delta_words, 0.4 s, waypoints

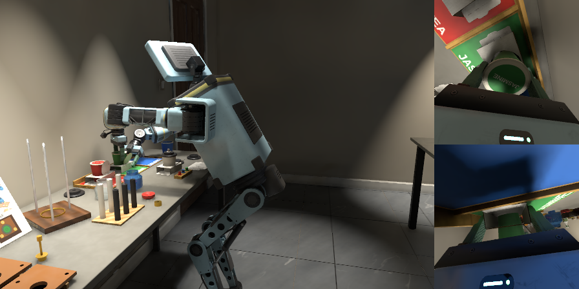R -517 508 1831, -24 61 -76, 96 1 -29, 84. L -534 453 1781, -1 100 0, -59 -1 81, 79. Base. Camera 533, 0 21 98, 100 1 0

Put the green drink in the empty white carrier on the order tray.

R down 3 away 1 tipright 1 close 4 L left 1 down 3 ccw 1 close 4 B500500500
